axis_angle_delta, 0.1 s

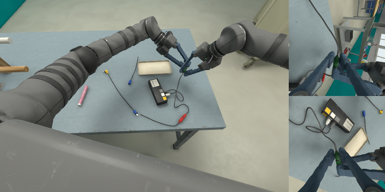R 565 -58 126, 11 46 -88, 19 86 47, 12. L 610 -60 125, -21 -83 -53, -15 -50 85, 13. Camera 86 17 612, 51 13 -85, 25 -97 0

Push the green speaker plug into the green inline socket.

right position: -0.2 0.1 -0.1; gripper: 0.0
left position: 0.0 0.0 0.0; rotation: -0.20 0.43 0.88 0.1; gripper: 0.0
